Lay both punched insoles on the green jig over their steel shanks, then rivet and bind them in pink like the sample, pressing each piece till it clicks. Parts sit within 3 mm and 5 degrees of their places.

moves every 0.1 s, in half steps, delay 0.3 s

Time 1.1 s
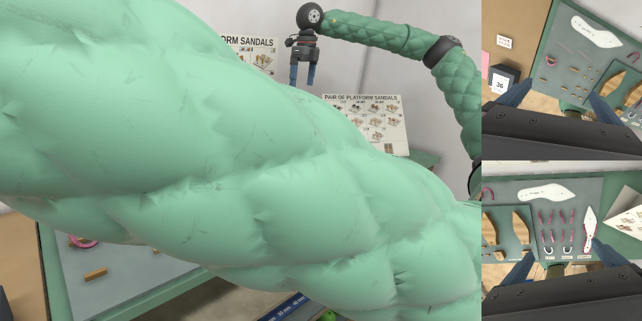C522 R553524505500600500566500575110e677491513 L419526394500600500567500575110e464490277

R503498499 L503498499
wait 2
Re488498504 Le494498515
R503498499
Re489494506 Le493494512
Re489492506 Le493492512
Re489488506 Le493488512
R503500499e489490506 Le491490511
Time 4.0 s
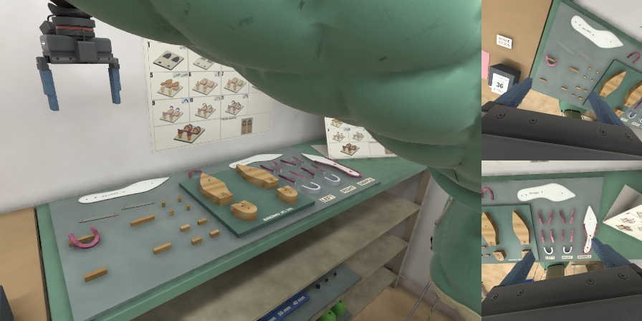C522 R553525505500600500566500575110e679466519 L419526394500600500567500575110e458464273

Re484474508 Le489474517
Re484474508 Le488474519
Re482472508 Le490472520
Re482474508 Le490474520
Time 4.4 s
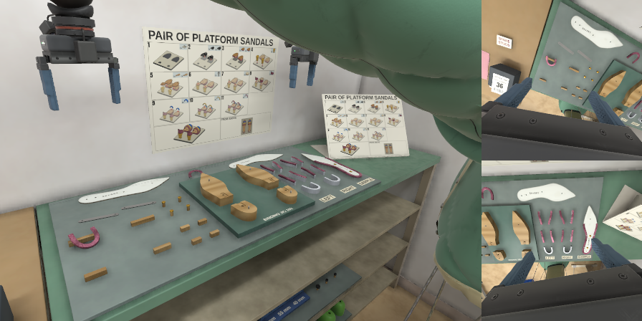C522 R553525505500600500566500575110e678460521 L419526394500600500567500575110e457459273

Re482476508 Le490476520
Re482476508 Le490476520
Re482476508 Le490476520
Re482476508 Le489476521
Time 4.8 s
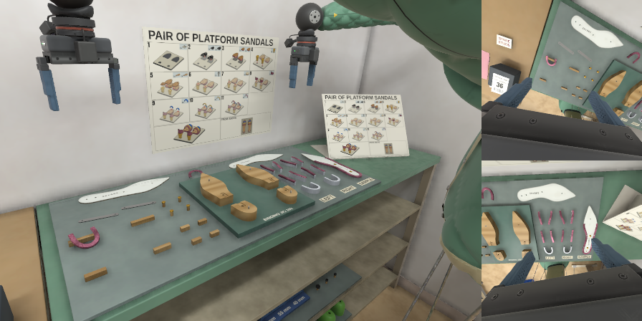C522 R553525505500600500567500575110e678454522 L419526394500600500567500575110e456452273

Re480474507 Le489474521
Re480474507 Le489474521
Re480476507 Le489476521
Re480480507 Le491480522
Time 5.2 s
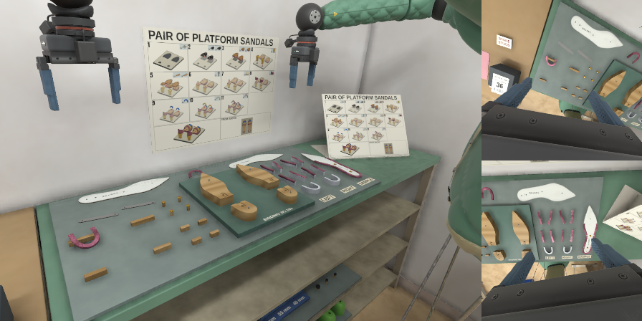C522 R553525505500600500566500575110e677448523 L419526394500600500567500575110e454447274

R503496499e481484505 Le491484522
Re481486505 L503494499e492486520
Re481488505 Le492488520
Re481490505 Le492490520
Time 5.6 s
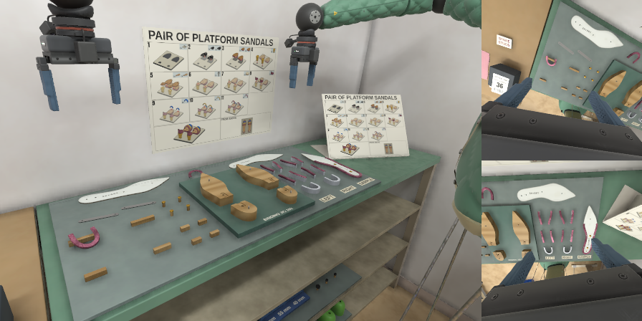C522 R553525505500600500567500575110e676443524 L419527394500600500567500575110e453441275

R503496499
Re483494504 Le493496521
hold
L503494499
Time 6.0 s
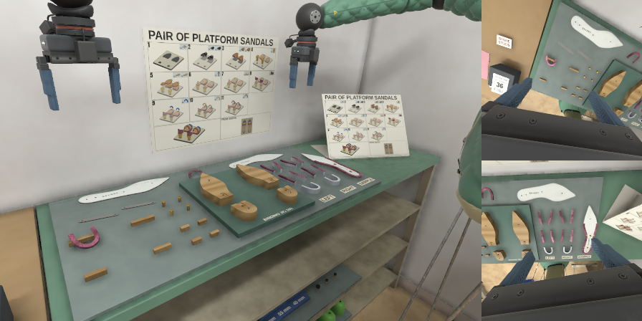C522 R553525505500600500567500575110e675440524 L419526394500600500567500575110e453439275

hold
hold
hold
hold
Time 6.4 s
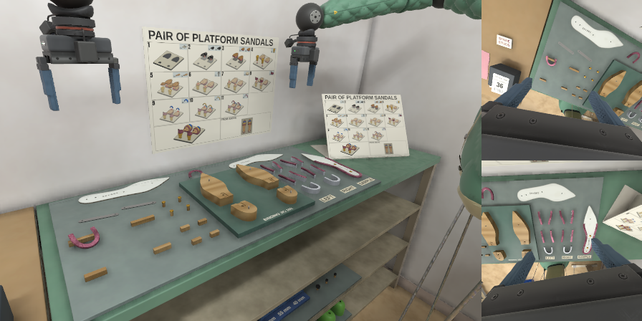C522 R553525505500600500566500575110e675440524 L419526394500600500567500575110e453438275

R503496499 L502500501500496500460
L499508502500492500460e488518523
L495528507500480500460e481544525
L488550512500462500460e478562528
L482572518500444500460e478558543
L477582523500432500477e481540557
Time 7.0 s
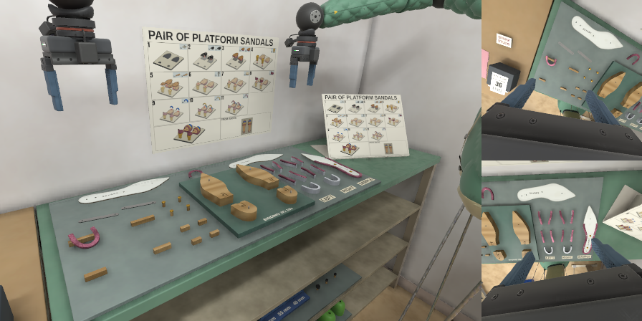C522 R553524505500600500566500575110e675439524 L419528395500600500563500578076e451442276

L476586527501422503500e482532568
L475588529501418503500
L478586528501420503500e481562566
L478588526500428500500e483570562
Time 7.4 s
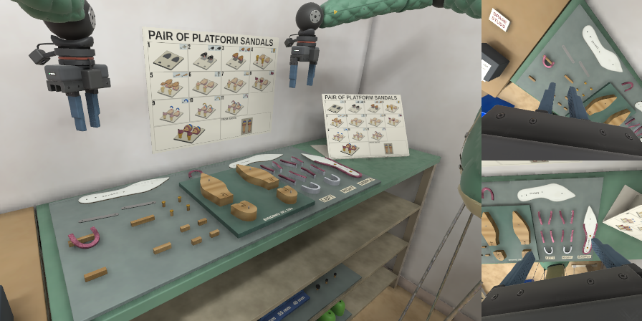C522 R552524505500600500566500575110e675439524 L414544399501600500524500597025e448451284

L482588518502444501500e488558556
L488590512502460501500e491548559
L493588506502478501500
L499586502499490502500
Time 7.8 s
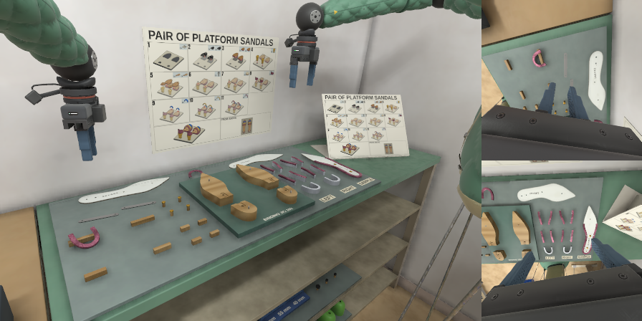C522 R553524505500600500566500575110e675439524 L409564406501600500469501595025e445462294

L503582499
L503572499e497548538
L501552498e499536534
L501532498e498524532
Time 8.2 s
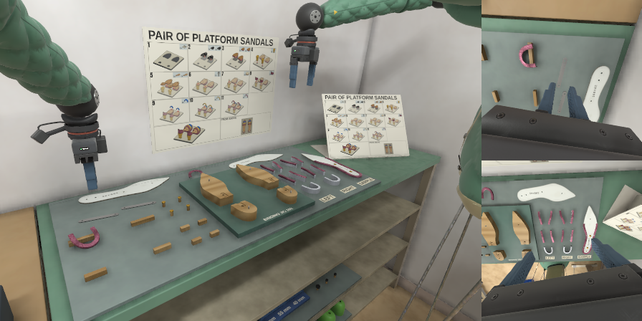C522 R553524505500600500566500575110e675439524 L407582407500600500455501589025e444469299

L503514497
L502500501
hold
hold
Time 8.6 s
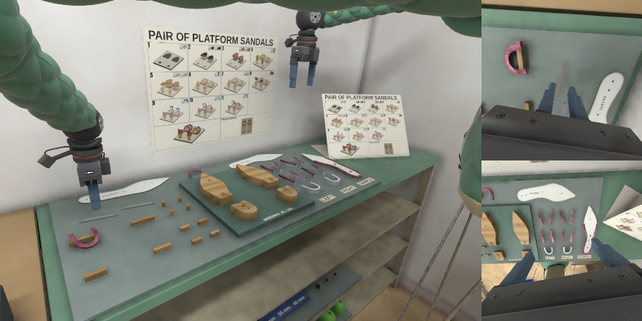C522 R553525505500600500566500575110e675440524 L408595407500600499455501589025e444475303

hold
L501496498
hold
L502494496
L504492495
hold
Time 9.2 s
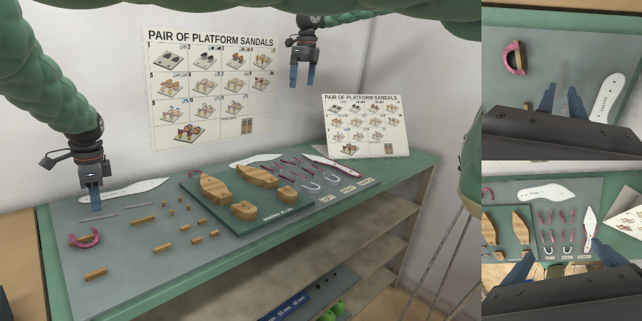C522 R553524505500600500566500575110e675440524 L407595407500600500455500589025e444475303

hold
hold
hold
hold
hold
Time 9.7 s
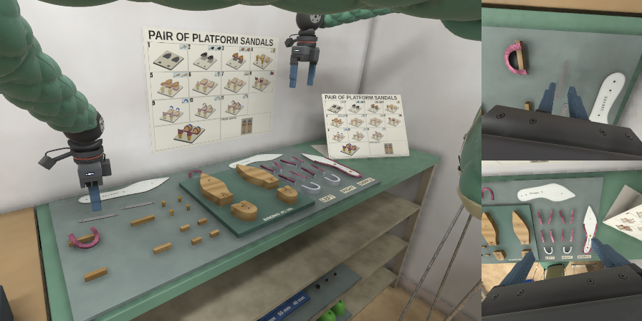C522 R553524505500600500566500575110e675440524 L408595407500600500455500589025e444475302

L501496498502502501500
L501498498
L501506498500502500500
L501514498
L503522499
L502528501
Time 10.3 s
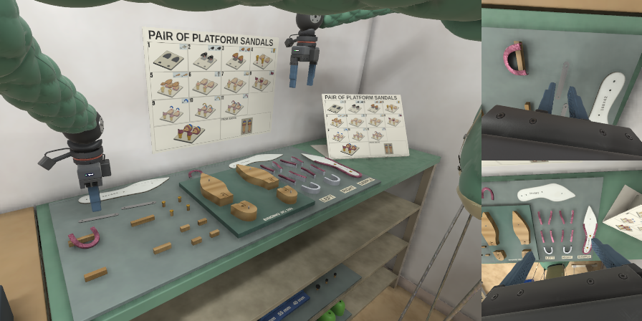C522 R553524505500600500566500575110e675440524 L408596407500600500456500590025e444476302

L500528500
L501524498
L503514499
hold
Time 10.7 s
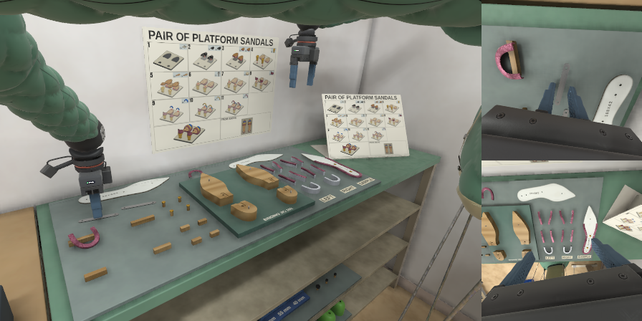C522 R553524505500600500566500575110e675440524 L407602407500600500456500590025e444479304

L503504499
hold
hold
L503504499500500500475
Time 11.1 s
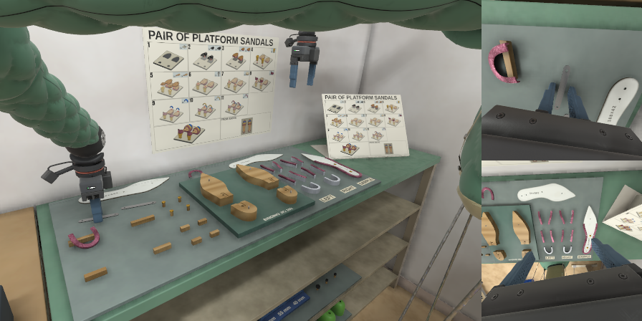C522 R553524505500600500566500575110e675440524 L407603407500600500456500590025e444480305

hold
hold
hold
hold
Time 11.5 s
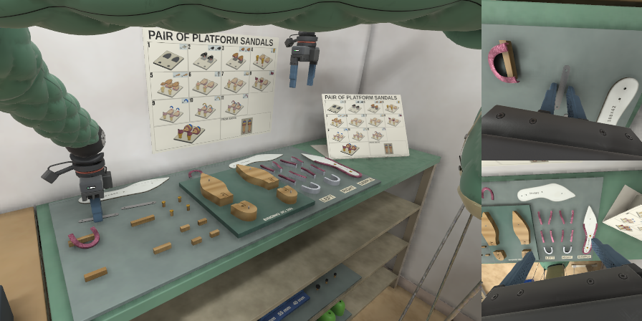C522 R553524505500600500566500575110e675440524 L407603407500600500456500590011e444481305

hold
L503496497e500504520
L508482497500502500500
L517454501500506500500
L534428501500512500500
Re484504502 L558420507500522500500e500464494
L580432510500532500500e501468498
